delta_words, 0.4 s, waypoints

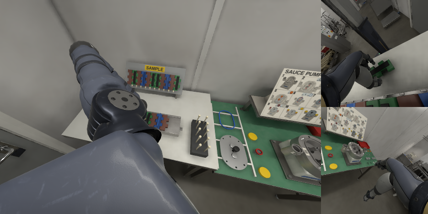R 558 378 -188, 22 97 13, 84 -26 48, 96, tips 15 -12 123, 21 106 124, 4 106 125, -13 107 122, -28 104 102. L -126 650 260, 0 100 0, 3 0 100, 34, tips 15 -13 124, 15 -81 126, 6 -44 75, -10 -40 66, -22 -39 60. Base. Head 60 52. Camera 680, 0 79 62, 100 0 0

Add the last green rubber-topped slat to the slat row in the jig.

R right 0t500500500i500500500r500500500 L down 18 tipaway 0 open 1t500500500i500500500m500500500r500500500l500500500 B500500500
